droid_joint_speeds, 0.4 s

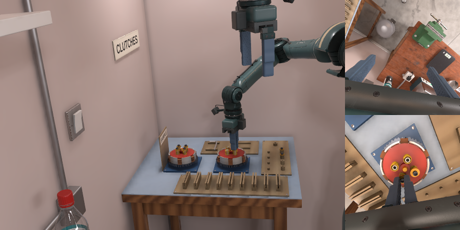R joints 64 77 -89 104 78 -68 -110, 381 -408 85, 0 0 -100, -66 -76 0, 9. L joints 139 22 -128 58 -45 103 -154, 516 213 537, 0 0 -100, 0 100 0, 110. Torso joints 501. Base. Camera 823 1022 724, -14 -94 -31, -98 18 -9

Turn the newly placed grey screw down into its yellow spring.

[-0.11, 0.00, 0.13, 0.00, -0.02, -0.03, 2.21, 1.00, 0.00, 0.00, 0.00, 0.00, 0.00, 0.00, 0.00, 0.00, 0.000, 0.000, 0.000, 0.000]
